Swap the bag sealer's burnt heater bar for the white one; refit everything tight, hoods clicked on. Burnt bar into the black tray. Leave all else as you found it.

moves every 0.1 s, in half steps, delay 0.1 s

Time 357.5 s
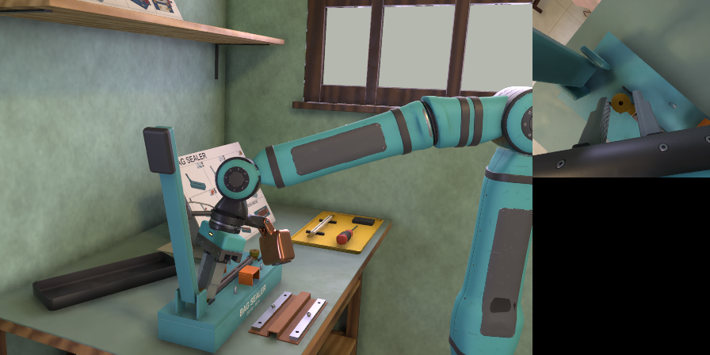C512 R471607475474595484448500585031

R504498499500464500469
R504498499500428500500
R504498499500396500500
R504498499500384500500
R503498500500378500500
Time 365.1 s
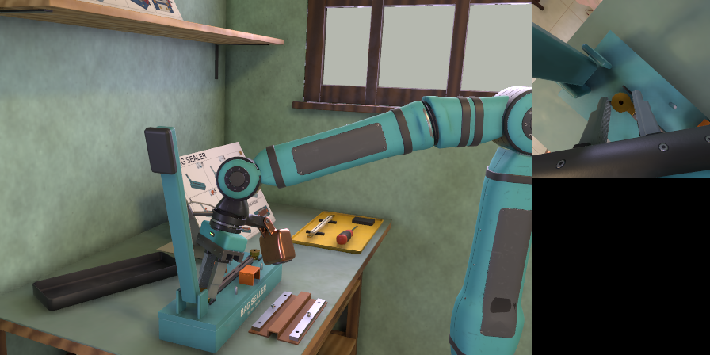C512 R472607475475595483442499582023

R503498498500392500500
R503498500500382500500
R503498500500376500500
R503498500500374500500
R502498499501372502500
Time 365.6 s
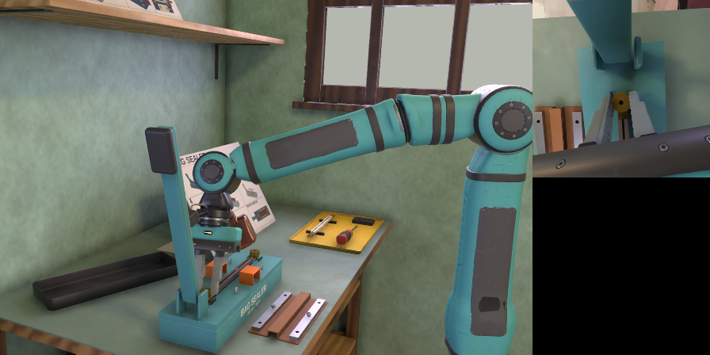C512 R472606475497595469401501511022

R502498499500372503500
R500498500498372501500
R500498500498372501500
R500498500498372501500
R500498500498380501500
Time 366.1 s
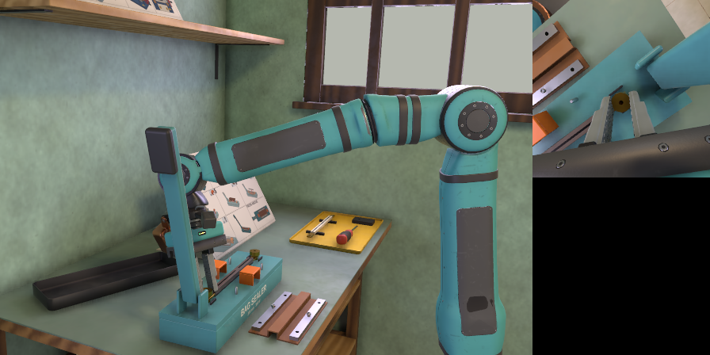C512 R473606475525595481435501424022

R500498500498416501500
R500498500498458501500
hold
hold
hold
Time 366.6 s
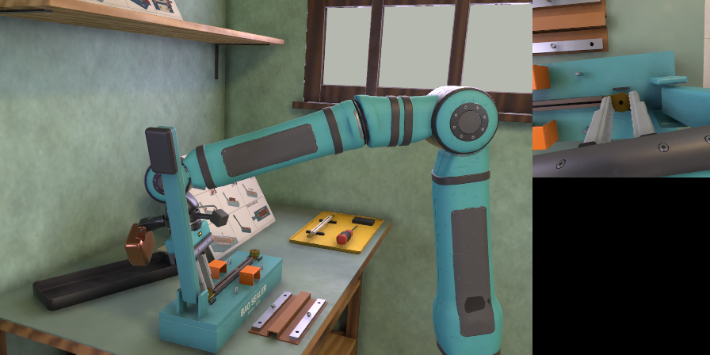C512 R473606475531595493477500403022

R500500500501544502510
R500500500501586502509
R500500500501622502500
R502496499500620503500
R504496499500586503500
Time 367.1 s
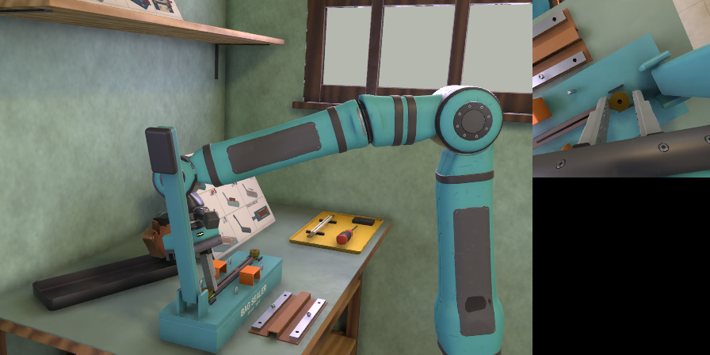C512 R472607475524595480433501426031

hold
R503498500500512500500
hold
hold
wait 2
R504498499500456500469
